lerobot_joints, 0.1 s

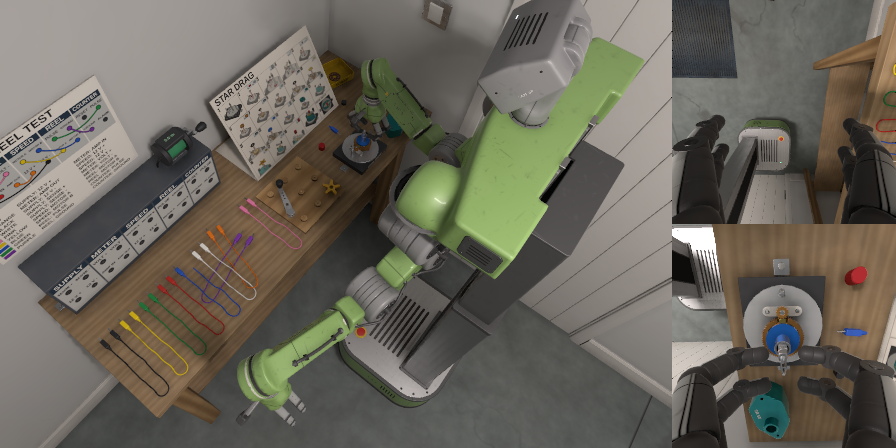R joints 6 -11 44 81 118 150 112, 465 -237 84, 0 0 -100, 100 1 0, 28, tips 18 -22 130, 18 22 130, -18 22 130, -18 -22 130. L joints 80 -24 77 64 113 156 -147, 151 567 152, 1 -1 -100, 100 0 1, 126, tips 18 74 147, 18 -74 147, -18 -74 147, -18 74 147. Torso joints 766. Base. Camera -26 639 1309, 26 -39 -88, -79 -62 4
{"right_j1.pos": 5.9, "right_j2.pos": -10.8, "right_j3.pos": 44.0, "right_j4.pos": 80.7, "right_j5.pos": 118.3, "right_j6.pos": 150.0, "right_j7.pos": 111.8, "right_grip.pos": 22, "right_thumb_x.pos": 18.4, "right_thumb_y.pos": -21.7, "right_thumb_z.pos": 130.3, "right_index_x.pos": 18.4, "right_index_y.pos": 22.0, "right_index_z.pos": 130.4, "right_middle_x.pos": -18.4, "right_middle_y.pos": 21.6, "right_middle_z.pos": 130.1, "right_ring_x.pos": -18.4, "right_ring_y.pos": -21.8, "right_ring_z.pos": 130.2, "left_j1.pos": 79.7, "left_j2.pos": -24.4, "left_j3.pos": 76.6, "left_j4.pos": 63.5, "left_j5.pos": 113.4, "left_j6.pos": 156.2, "left_j7.pos": -146.5, "left_grip.pos": 100, "left_thumb_x.pos": 18.4, "left_thumb_y.pos": 74.0, "left_thumb_z.pos": 146.6, "left_index_x.pos": 18.4, "left_index_y.pos": -74.1, "left_index_z.pos": 146.5, "left_middle_x.pos": -18.4, "left_middle_y.pos": -74.1, "left_middle_z.pos": 146.5, "left_ring_x.pos": -18.4, "left_ring_y.pos": 74.1, "left_ring_z.pos": 146.5, "t1.pos": 765.9, "forward.pos": 0.0, "left.pos": 0.0, "turn_left.pos": 0.0}

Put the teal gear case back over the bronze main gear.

{"right_j1.pos": 6.0, "right_j2.pos": -13.4, "right_j3.pos": 52.3, "right_j4.pos": 77.4, "right_j5.pos": 112.2, "right_j6.pos": 157.0, "right_j7.pos": 105.7, "right_grip.pos": 22, "right_thumb_x.pos": 18.4, "right_thumb_y.pos": -21.7, "right_thumb_z.pos": 130.3, "right_index_x.pos": 18.4, "right_index_y.pos": 22.1, "right_index_z.pos": 130.3, "right_middle_x.pos": -18.4, "right_middle_y.pos": 21.3, "right_middle_z.pos": 130.0, "right_ring_x.pos": -18.4, "right_ring_y.pos": -21.5, "right_ring_z.pos": 130.1, "left_j1.pos": 79.7, "left_j2.pos": -24.5, "left_j3.pos": 76.6, "left_j4.pos": 63.5, "left_j5.pos": 113.4, "left_j6.pos": 156.3, "left_j7.pos": -146.5, "left_grip.pos": 100, "left_thumb_x.pos": 18.4, "left_thumb_y.pos": 74.0, "left_thumb_z.pos": 146.6, "left_index_x.pos": 18.4, "left_index_y.pos": -74.1, "left_index_z.pos": 146.5, "left_middle_x.pos": -18.4, "left_middle_y.pos": -74.1, "left_middle_z.pos": 146.5, "left_ring_x.pos": -18.4, "left_ring_y.pos": 74.1, "left_ring_z.pos": 146.5, "t1.pos": 765.8, "forward.pos": 0.0, "left.pos": 0.0, "turn_left.pos": 0.0}
